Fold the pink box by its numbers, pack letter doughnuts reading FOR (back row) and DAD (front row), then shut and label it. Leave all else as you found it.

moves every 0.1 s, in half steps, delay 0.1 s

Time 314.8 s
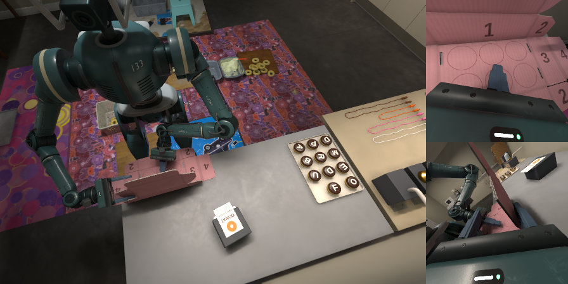C561 R414704311596510526522533408071e316684353 L433734330491562422401499511000e509675363

R478524578442490506500
R476534583446488507500
R478538573455490507500
R481534557466492506500
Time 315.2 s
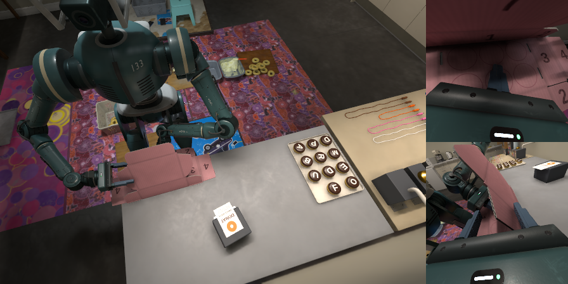C561 R409709328593525526528495404071e305679363 L433734330491562422401499511000e509675363

R488522533482494505500
R496510513493496502500
hold
hold
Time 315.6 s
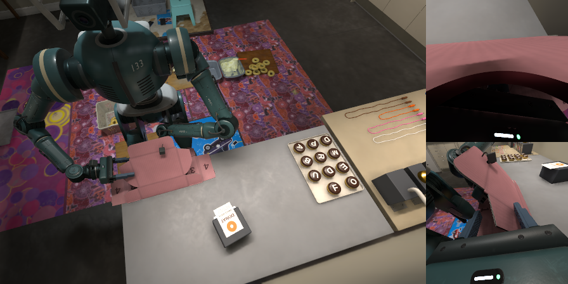C561 R407713334592531525531483407070e302677368 L433734330491562422401499511000e509675363

hold
hold
hold
R501502496
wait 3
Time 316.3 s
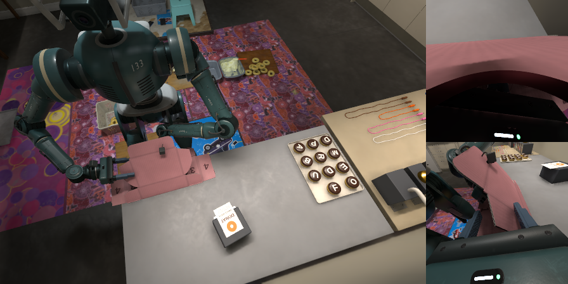C561 R407713333592530525532483407070e302677368 L433734330491562422401499511000e509675363

R507488479513504498500
R513472454527508495500
R515462426545510493500
R509462412558510492500e537518447
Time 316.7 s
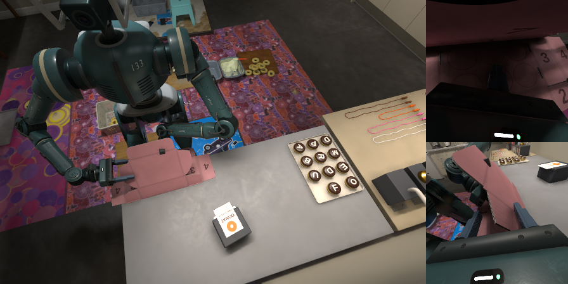C561 R408710329593526525529491405070e304678366 L433734330491562422401499511000e509675363

R498466407565510493500
R485476408566510497500
R464488407562508504500
R444496408557506510500
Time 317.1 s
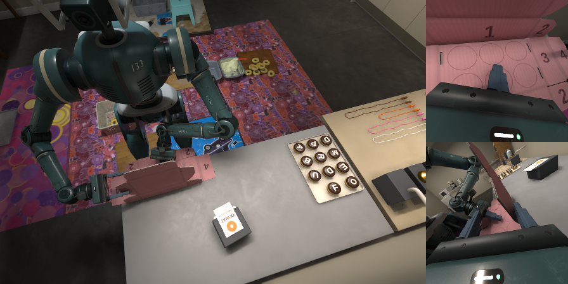C561 R408703310596510527522533408070e311681355 L433734330491562422401499511000e509675363

R425502420540504508500
R414508445523504508500e488474478 L506520506508500497540
R424522505508512521500 L509508503517496497540
R443534562499518538460 L511494500528492497540
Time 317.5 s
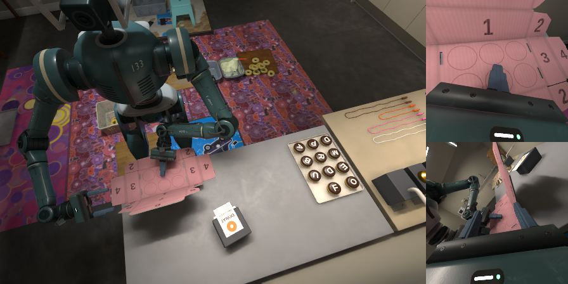C561 R393703295596507526517561422070e313678347 L433734330491562422401499511001e509675363

R458536599500518541460 L514482497538488498540
R467532607502518535460 L515476495545482499535e509464476
R474532608503518528460 L518486495551480502500
R477532608503516523460e450394532 L515498495551480505500
